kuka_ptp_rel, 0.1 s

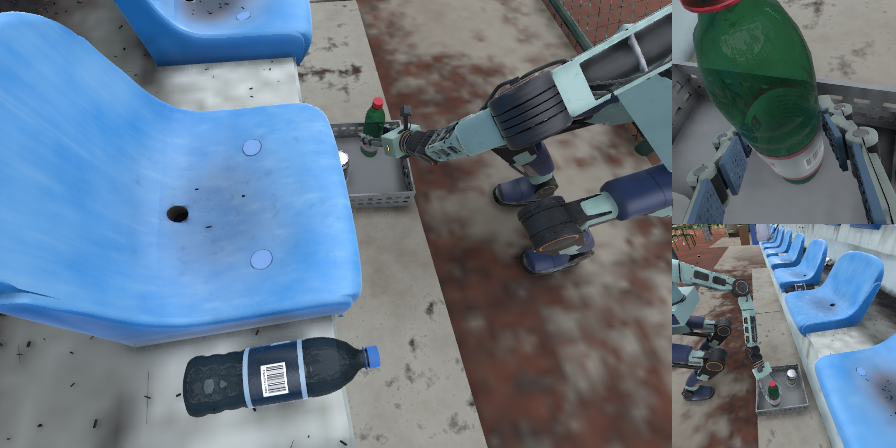R joints -16 110 -30 84 62 -28 -146, 451 -309 185, 31 -73 -60, -92 -40 0, 59. Torso joints 32. Camera 712 409 1049, -10 -44 -89, -99 16 3

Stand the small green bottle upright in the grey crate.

PTP_REL {A1 -0.05, A2 0.03, A3 0.00, A4 -0.06, A5 0.16, A6 0.04, A7 -0.11}
GRIP(56.6)
